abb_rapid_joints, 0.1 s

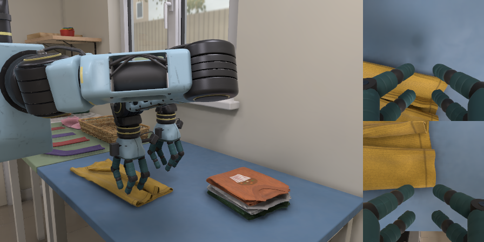R joints 101 52 -116 142 -99 74 2, 292 -147 65, 0 0 -100, -4 -100 0, 21, tips 18 -18 131, 19 19 131, -19 18 131, -19 -18 131. L joints 89 -8 -99 65 -87 81 -3, 456 -107 71, 0 0 -100, 24 -97 0, 20, tips 18 18 131, 19 -18 131, -19 -18 131, -19 18 131. Torso joints 639. Base. Camera -124 -758 392, 69 69 -21, 71 -70 1
T_ROB_R: MoveAbsJ [101.4,52.5,-115.7,141.9,-99.0,74.3,1.5], vmax, fine, tool0;
T_ROB_R: g_MoveTo 20.7;
T_ROB_R: Set_thumb [18.5,-18.3,131.2];
T_ROB_R: Set_index [18.6,18.7,130.8];
T_ROB_R: Set_middle [-18.6,18.0,130.9];
T_ROB_R: Set_ring [-18.6,-18.4,130.8];
T_ROB_L: MoveAbsJ [88.9,-7.6,-99.2,65.3,-87.2,81.3,-3.3], vmax, fine, tool0;
T_ROB_L: g_MoveTo 20.1;
T_ROB_L: Set_thumb [18.3,18.2,130.6];
T_ROB_L: Set_index [18.6,-18.1,130.6];
T_ROB_L: Set_middle [-18.6,-17.6,130.7];
T_ROB_L: Set_ring [-18.6,18.4,131.3];
Set_torso [639.1];
Set_base [0.0,0.0,0.0];

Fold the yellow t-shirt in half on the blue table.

T_ROB_R: MoveAbsJ [100.6,52.1,-116.4,141.5,-100.3,73.6,-0.5], vmax, fine, tool0;
T_ROB_R: g_MoveTo 20.6;
T_ROB_R: Set_thumb [18.5,-18.6,131.2];
T_ROB_R: Set_index [18.6,19.3,130.9];
T_ROB_R: Set_middle [-18.6,18.6,131.0];
T_ROB_R: Set_ring [-18.6,-18.2,130.9];
T_ROB_L: MoveAbsJ [87.7,-10.7,-99.7,61.9,-87.6,80.8,-8.6], vmax, fine, tool0;
T_ROB_L: g_MoveTo 20.3;
T_ROB_L: Set_thumb [18.3,18.4,130.6];
T_ROB_L: Set_index [18.6,-18.2,130.6];
T_ROB_L: Set_middle [-18.6,-17.8,130.7];
T_ROB_L: Set_ring [-18.6,18.2,130.6];
Set_base [-0.1,0.0,0.0];
